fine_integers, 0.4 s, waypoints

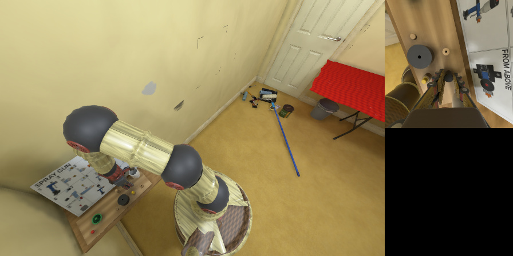R 487 199 42, 1 0 -100, 96 -28 1, 23. Base. Camera 24 137 956, 37 -47 -80, -78 -62 1
48749,19868,4167,25113,18848,132,2305,0,0,0

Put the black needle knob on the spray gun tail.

48771,19914,6036,25058,18923,75,1325,3,6,-2
